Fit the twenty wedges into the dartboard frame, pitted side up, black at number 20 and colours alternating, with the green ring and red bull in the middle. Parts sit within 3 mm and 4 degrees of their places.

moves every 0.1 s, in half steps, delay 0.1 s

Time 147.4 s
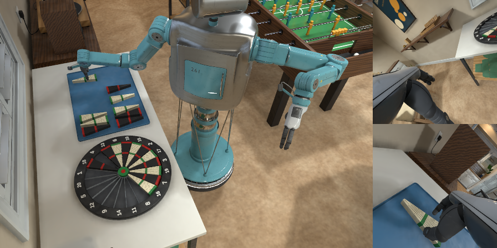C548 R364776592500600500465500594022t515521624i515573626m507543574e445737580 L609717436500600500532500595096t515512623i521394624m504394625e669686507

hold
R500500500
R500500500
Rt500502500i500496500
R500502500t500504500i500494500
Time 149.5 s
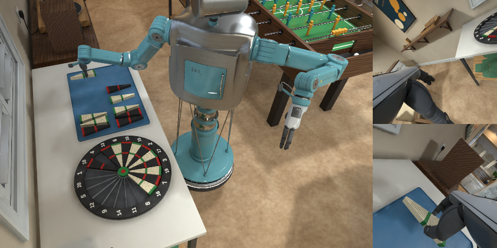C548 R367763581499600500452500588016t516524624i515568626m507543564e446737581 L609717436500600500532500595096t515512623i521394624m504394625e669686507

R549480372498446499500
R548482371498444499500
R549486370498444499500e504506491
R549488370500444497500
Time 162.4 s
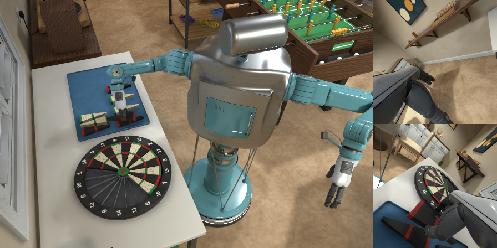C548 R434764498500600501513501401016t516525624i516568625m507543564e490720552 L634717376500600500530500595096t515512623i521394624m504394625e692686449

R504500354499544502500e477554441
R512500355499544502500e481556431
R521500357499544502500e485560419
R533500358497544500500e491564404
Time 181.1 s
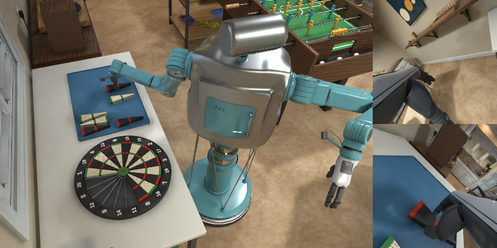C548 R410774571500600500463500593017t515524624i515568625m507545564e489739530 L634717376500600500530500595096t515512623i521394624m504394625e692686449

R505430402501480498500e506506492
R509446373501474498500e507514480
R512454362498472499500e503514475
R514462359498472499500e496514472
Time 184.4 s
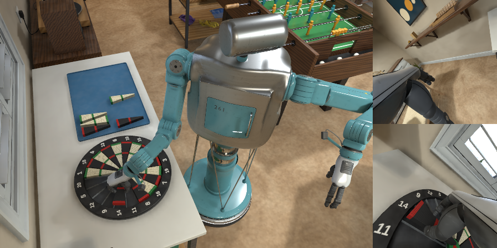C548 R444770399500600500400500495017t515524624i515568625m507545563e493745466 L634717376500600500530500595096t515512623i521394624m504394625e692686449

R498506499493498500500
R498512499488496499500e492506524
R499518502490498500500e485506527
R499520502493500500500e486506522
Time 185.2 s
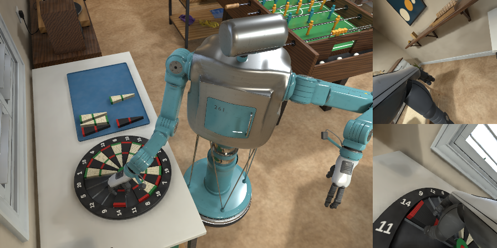C548 R444775400500600494400500493017t515524624i515568625m507545563e490747472 L634717376500600500530500595096t515512623i521394624m504394625e692686449

R500510497510500500500
hold
R500500500
hold
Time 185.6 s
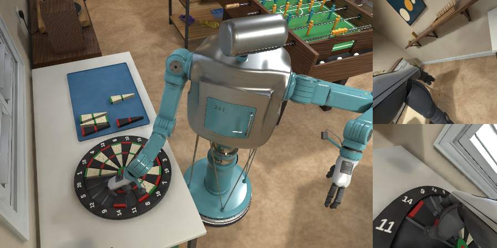C548 R444776399500600500400500493017t515524624i515568625m507545563e487745470 L634717376500600500530500595096t515512623i521394624m504394625e692686449

hold
Rt500505499i501496499
R500502500t501500500i500499500e489500504
Rt500499500i500501500e486500505
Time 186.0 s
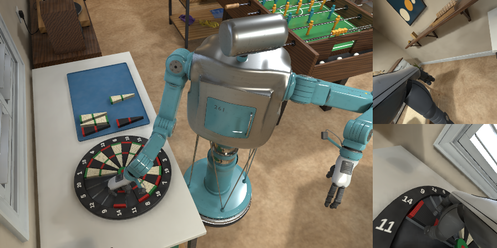C548 R444776399500600500400500493018t515524624i515568625m507545563e487745470 L634717376500600500530500595096t515512623i521394624m504394625e692686449

Rt500498500i500501500
Rt500498500i500502500
R500498500
R500486500e489496502
R499468504500498500500i500501500m500499504e483494503
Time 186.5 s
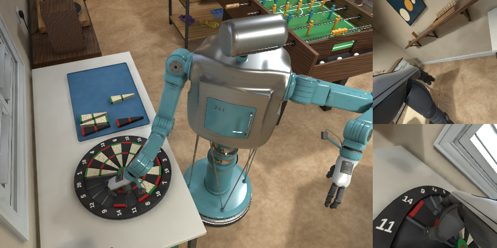C548 R444777399500600500400500493021t515521624i515571625m507545563e486745471 L634717376500600500530500595096t515512623i521394624m504394625e692686449

R491442523500488500500m500499507e474498518
R484418548500476500500m500499507e470502537
R473406584500458500500m500500506e459504572
R464406613501444498500m500500502e446498604
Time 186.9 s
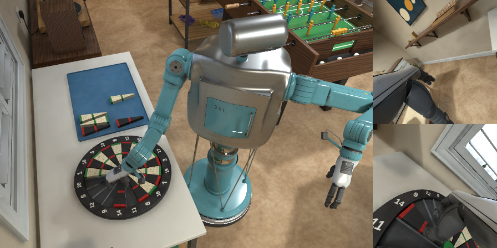C548 R442765404500600500401499485022t516521624i515572625m507544570e481745475 L634717376500600500530500595096t515512623i521394624m504394625e692686449

R462414629501436498500i500501500m500500502e432482629
R466424631501434498500m500500502e442470639
R473440631501434498500e471468637
R477456632500434500500e500470632
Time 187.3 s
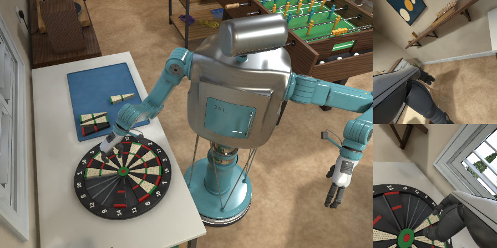C548 R435747429500600499417500444022t516521624i515573625m507543573e469742500 L634717376500600500530500595096t515512623i521394624m504394625e692686449

R482476633500434500500e524472622
R486494634500434500500e544472609
R489516636501434498500e556474596
R495534638501434498500e558472583
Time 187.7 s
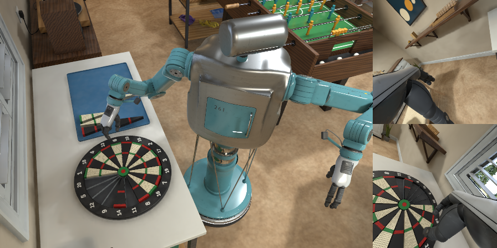C548 R432741457500600500453500412022t516521624i515573625m507543574e474736526 L634717376500600500530500595096t515512623i521394624m504394625e692686449

R501554637500434500500e558472570
R505570635500436500500e552472558
R509582633501438498500e540472547
R512588626501442498500e526470539
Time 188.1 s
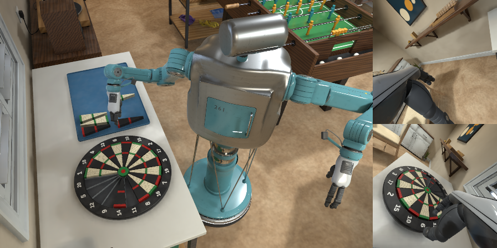C548 R432751485500600500499500400022t516521624i515573625m507543574e486731541 L634717376500600500530500595096t515512623i521394624m504394625e692686449

R512584601500452500500e514462542
R509574572502466501500e505470531
R504554538502482501500
R502538511
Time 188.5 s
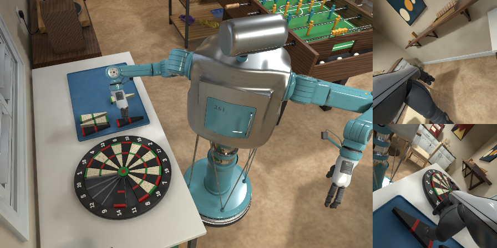C548 R435769507500600499534499406022t516521624i515573625m507543574e490724548 L634717376500600500530500595096t515512623i521394624m504394625e692686449

R500520500
hold
R500500500
hold
hold
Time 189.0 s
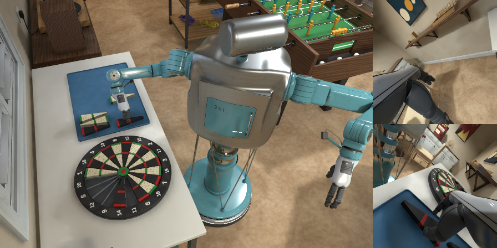C548 R435774508500600500536500407022t516521624i515573625m507543574e490725548 L634717376500600500530500595096t515512623i521394624m504394625e692686449

R500518500
R498532499
R498526499
hold
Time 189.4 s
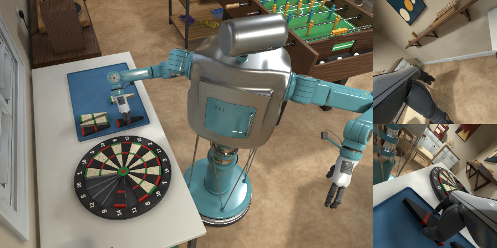C548 R435778508500600500536500407022t516521624i515573625m507543574e490726547 L634717376500600500530500595096t515512623i521394624m504394625e692686449

hold
hold
R500502500t499505500i500495500
hold
Rt500505500i501495500
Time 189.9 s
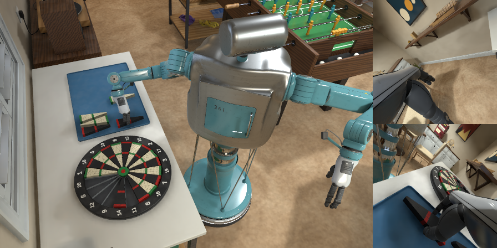C548 R435778508500600500536500407019t515523624i515571625m507543574e490726547 L634717376500600500530500595096t515512623i521394624m504394625e692686449

Rt500501500i500498500
Rt501505499i501494499m500500499
Rt501509498i501490498m500500497
hold
Rt500510498i501490498m500500497
Rm500500497
R500498500m500500497
R500484500t501510498m500500497
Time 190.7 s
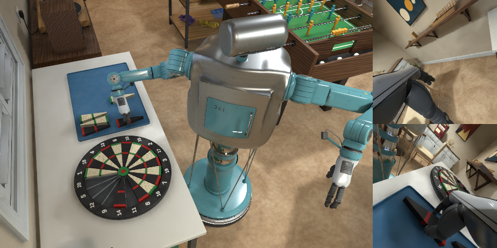C548 R435778508500600500536500407016t515525624i515569626m507544570e490726547 L634717376500600500530500595096t515512623i521394624m504394625e692686449

R501466496
R499442482500496500500m500500497
R497428460500492500500
R494444421500486500500m500500497
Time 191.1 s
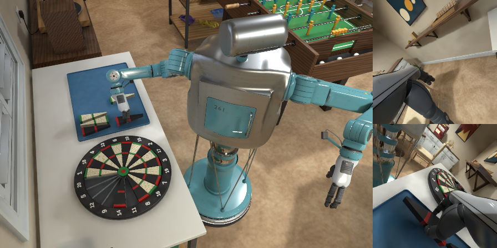C548 R435772506500600500537500407016t515525624i515569626m507544566e489724548 L634717376500600500530500595096t515512623i521394624m504394625e692686449

R493472385500480500500
R491492364501476498500
R492498360500476500500m500501499
R492500360498476499500
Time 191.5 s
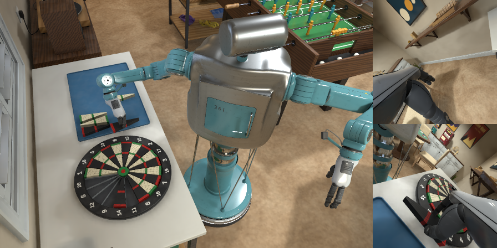C548 R433764485500600501549501413016t515525624i515569626m507544564e476725542 L634717376500600500530500595096t515512623i521394624m504394625e692686449

R490500361497476500500
R489500360497476500500e419502401
R490500358497476500500e426498388
R490498358499476502500e435492380
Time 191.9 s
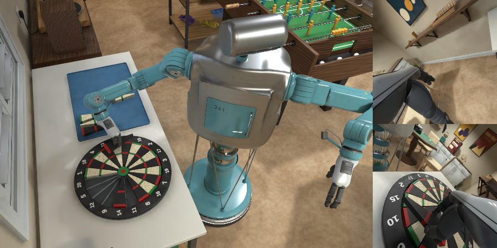C548 R431764455500600500564500423017t515525624i515569626m507545563e457726524 L634717376500600500530500595096t515512623i521394624m504394625e692686449

R490500358499476502500
R490500358498476499500
R490502361497478500500
R493506375497480500500
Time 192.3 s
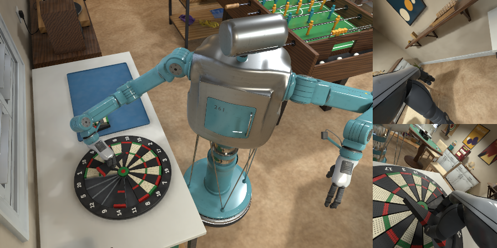C548 R428764426501600501576500435017t515525624i515569626m507545563e445723497 L634717376500600500530500595096t515512623i521394624m504394625e692686449

R494514396497482500500
R496524435497488500500
R500530470
R503520492499498502500
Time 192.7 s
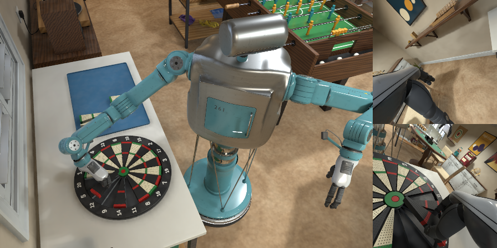C548 R427767405501600501584500445017t515525624i515569626m507545563e445718472 L634717376500600500530500595096t515512623i521394624m504394625e692686449

R501508498
hold
hold
hold
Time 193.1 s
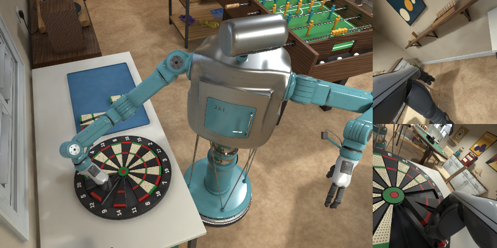C548 R427770404500600500584500446017t515525624i515569626m507545563e445719470 L634717376500600500530500595096t515512623i521394624m504394625e692686449

R501506498495500504500
R500512497490500507500
R500518500491500506500
R500520503493500502500
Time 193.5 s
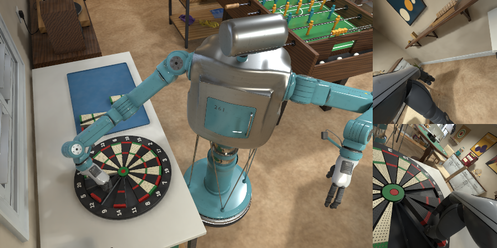C548 R427771404497600496584500446017t515525624i515569626m507545563e446720472 L634717376500600500530500595096t515512623i521394624m504394625e692686449

R502516501497500500500
R502512501501500498500
R498512499508500496500
R500514497512500494500
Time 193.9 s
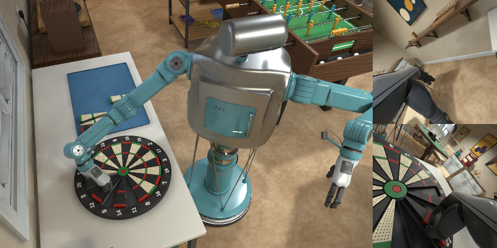C548 R427775404497600495584500446017t515525624i515569626m507545563e447721473 L634717376500600500530500595096t515512623i521394624m504394625e692686449

R500510497
hold
R500500500500500500500
hold
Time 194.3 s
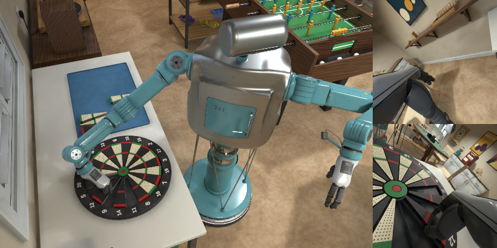C548 R427776404500600500584500446017t515525624i515569626m507545563e447720469 L634717376500600500530500595096t515512623i521394624m504394625e692686449

R500500500
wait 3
Rt501507498i501492498
R500502500t500502500i500497500
Rt500499500i500501500
Rt500499500i500502500
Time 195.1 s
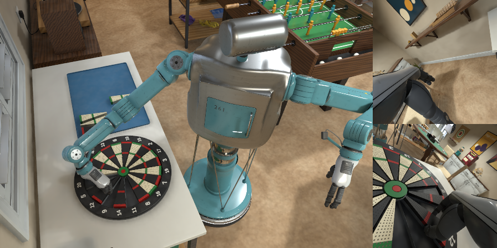C548 R427777404500600500584500446017t515524624i515569626m507545563e447720469 L634717376500600500530500595096t515512623i521394624m504394625e692686449

Rt500499500i500502500
R500498500t500498500i500502500
R500486500t500497500i500502500
R498472503t500498500i500502500
R492450521500504500500m500499505
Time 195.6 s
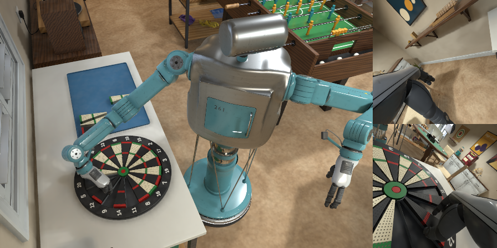C548 R427775404500600500584500446022t515521625i515572626m507545563e447720469 L634717376500600500530500595096t515512623i521394624m504394625e692686449

R484436545501508498500m500499506
R469440579500516500500m500500506
R459456606500522500500t500501500i500499500m499500506
R453468622501524498500m499500505
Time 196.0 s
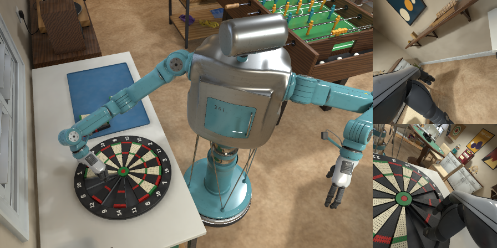C548 R422763416499600500579500439023t515521625i515573626m507544569e443719481 L634717376500600500530500595096t515512623i521394624m504394625e692686449

R451476623500526497500e497492609
R453484622501526498500m500500502e508494600
R454492623501526498500e515496591
R451500623500524500500
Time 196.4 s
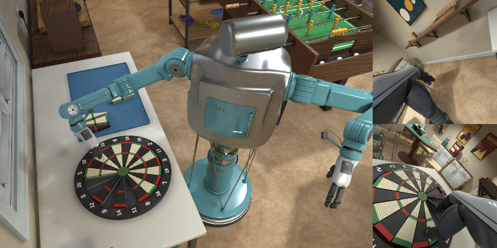C548 R412758442500600500566500425022t515521625i515573626m506543574e442718505 L634717376500600500530500595096t515512623i521394624m504394625e692686449

R451508623500524500500
R451516623503526500500
R453524624503526500500
R454530620503524500500
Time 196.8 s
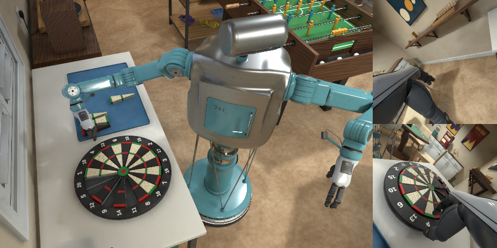C548 R402760468500600499551499414021t515521625i515573626m506543574e447717520 L634717376500600500530500595096t515512623i521394624m504394625e692686449

R457538612503524500500
R466546589503520500500
R477552565502512501500
R488548533502506501500
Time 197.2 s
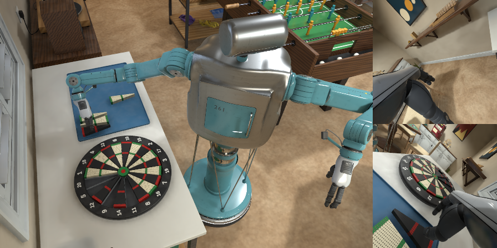C548 R395767489500600500537499407021t515521625i515573626m506543574e449716526 L634717376500600500530500595096t515512623i521394624m504394625e692686449

R496536512
R500520500
hold
hold
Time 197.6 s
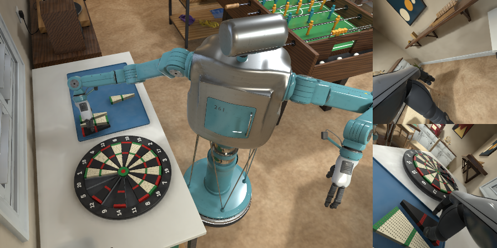C548 R394774492500600500536500407021t515521625i515573626m506543574e449717525 L634717376500600500530500595096t515512623i521394624m504394625e692686449

hold
hold
R502518501
R503534500
R501528498
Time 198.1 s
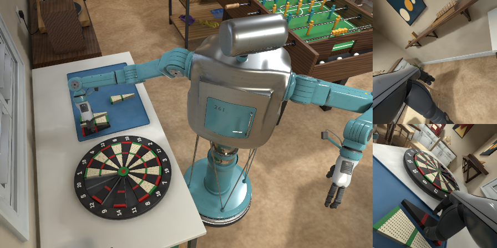C548 R394776492500600500536500407021t515521625i515573626m506543574e449717525 L634717376500600500530500595096t515512623i521394624m504394625e692686449

R500510500
hold
hold
Rt500503500i500495500
Rt500505500i500493500
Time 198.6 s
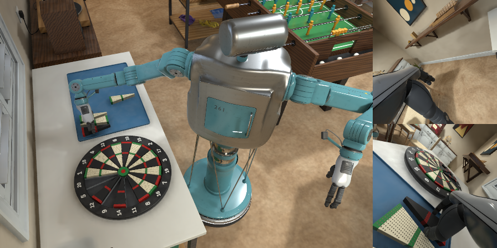C548 R394778492500600500536500407021t515522625i515572626m506543574e449718524 L634717376500600500530500595096t515512623i521394624m504394625e692686449

R500502500t500505500i500493500
Rt500502499i500496499
Rt500506499i501493498m500500499
Rt501510498i502489497m500500497
hold
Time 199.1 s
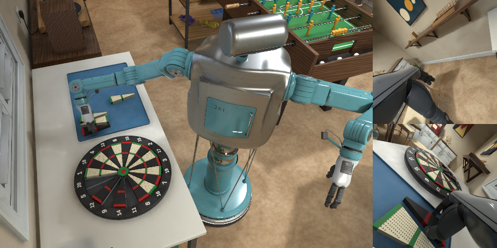C548 R394779492500600500536500407017t515524625i515568626m506543573e449718524 L634717376500600500530500595096t515512623i521394624m504394625e692686449

Rt501511498m500500497
Rm500500497
Rm500500497
hold
Rt501510498m500500497
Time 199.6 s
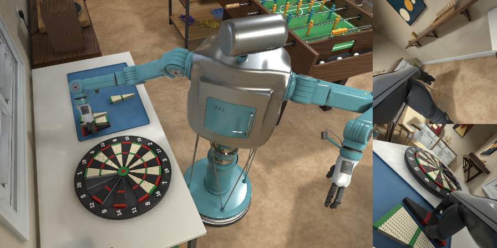C548 R394779492500600500536500407016t515524625i516568626m506543568e449718524 L634717376500600500530500595096t515512623i521394624m504394625e692686449

hold
Rm500500497
R500498500
R500484500m500501498
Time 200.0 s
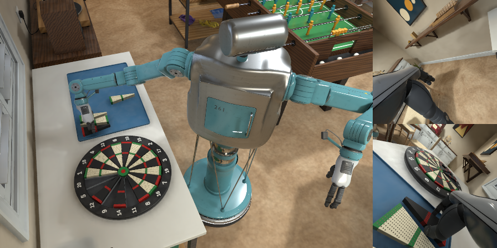C548 R394778492500600500536500407016t515524625i516568626m506543565e449718524 L634717376500600500530500595096t515512623i521394624m504394625e692686449

R501466496
R506440482
R512426457
R525444419
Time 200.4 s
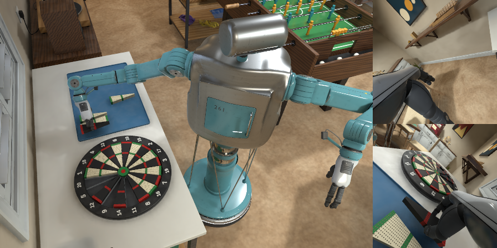C548 R395769489500600500536500407017t515524625i516568626m506544564e450717526 L634717376500600500530500595096t515512623i521394624m504394625e692686449

R535474384
R541494366
R540498361
R540500361
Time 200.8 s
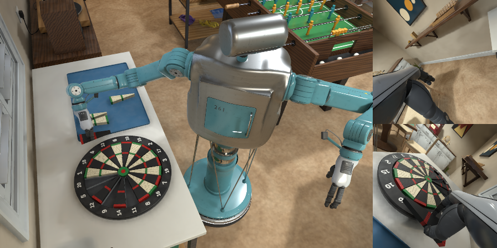C548 R402764465500600501536501407017t515524625i516568626m506544564e450720522 L634717376500600500530500595096t515512623i521394624m504394625e692686449

R540500361
R542500362
R541500364
R537506376
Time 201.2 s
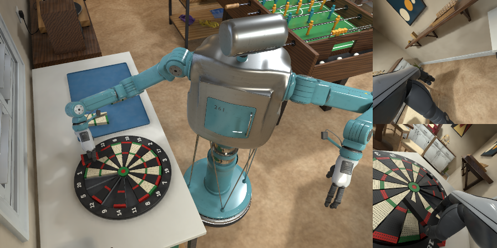C548 R410764436500600501536501407017t515524625i516568626m506544564e447723509 L634717376500600500530500595096t515512623i521394624m504394625e692686449

R530514395
R517526436
R506530472
R502522494
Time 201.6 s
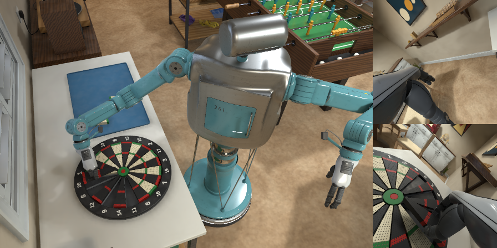C548 R415768418500600501536501407017t515524625i516568626m506544564e447725495 L634717376500600500530500595096t515512623i521394624m504394625e692686449

hold
hold
hold
hold
R500502500497500508500
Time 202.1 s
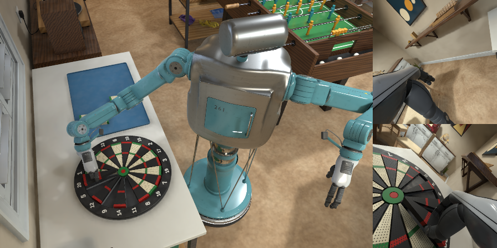C548 R416770418500600500536500407017t515524625i516568626m506544564e447726494 L634717376500600500530500595096t515512623i521394624m504394625e692686449

R501506498494502515500
R503512500494502515500
R504518501496500512500
R504518501497500508500
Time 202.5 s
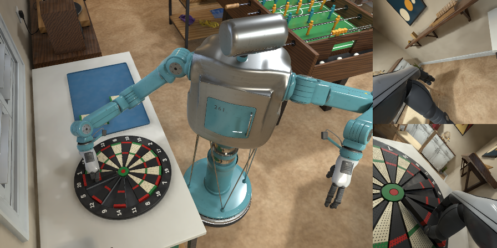C548 R415771418492600497535500406017t515524625i516568626m506544564e449728497 L634717376500600500530500595096t515512623i521394624m504394625e692686449

R504514501
hold
hold
hold
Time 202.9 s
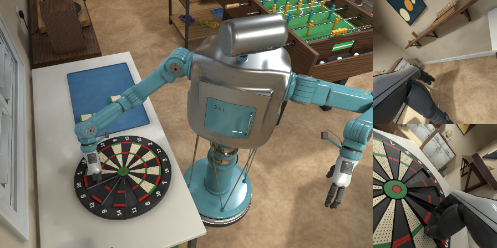C548 R416774418489599496535500406017t515524625i516568626m506544564e451729499 L634717376500600500530500595096t515512623i521394624m504394625e692686449

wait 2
R499502502t501505499i500495499
R499504502t501500500i500499500
Rt500499500i500501500
Rt500498500i501501500
Rt500497500i500502500
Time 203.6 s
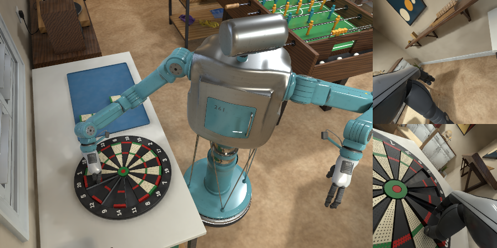C548 R416774418489599496535500406018t515524624i515569626m506544564e451729499 L634717376500600500530500595096t515512623i521394624m504394625e692686449

R500500500t500496500i500502500
R500488500t500495500
R501472506t500495500
R500458537t500499500m500499504
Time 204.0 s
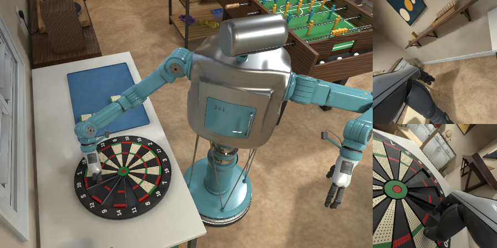C548 R416773418489599496535500406022t515521624i515572626m506544564e451729499 L634717376500600500530500595096t515512623i521394624m504394625e692686449

R500456574500498497500t500501500m500500506
R502468608501498496500t500502500m500500506
R501480627m500500506e528494593
R501488637502498497500t500501500e541496592
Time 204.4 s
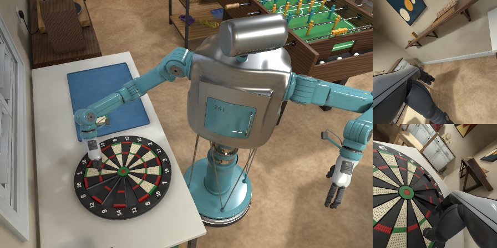C548 R416765432490599496536500407023t515520624i515572626m506544569e451726511 L634717376500600500530500595096t515512623i521394624m504394625e692686449

R500490642504498495500e544494585
R500494642m500500502
R501496640504500495500
R501496640504498495500
